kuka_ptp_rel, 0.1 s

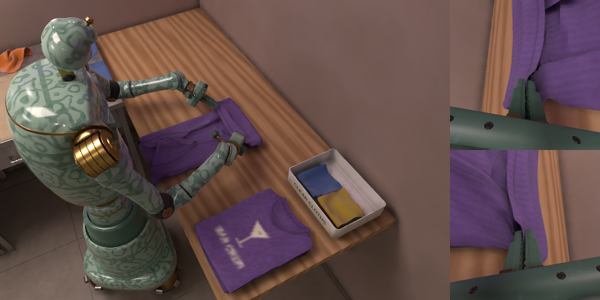R joints 24 11 -16 90 60 -62 -91, 589 -103 861, 62 57 -54, 56 16 81, 4. L joints 26 23 -24 92 64 -53 -86, 586 140 863, 64 -56 -53, -56 14 -82, 3. Torso joints 339. Base. Camera 119 -980 1984, 26 59 -77, 89 -45 -3

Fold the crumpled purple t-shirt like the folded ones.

R: PTP_REL {A1 2.39, A2 0.39, A3 -0.24, A4 -0.77, A5 2.08, A6 -3.18, A7 2.58}
R: GRIP(0.0)
L: PTP_REL {A1 2.75, A2 0.32, A3 -0.55, A4 -0.88, A5 2.66, A6 -3.46, A7 2.45}
L: GRIP(1.9)
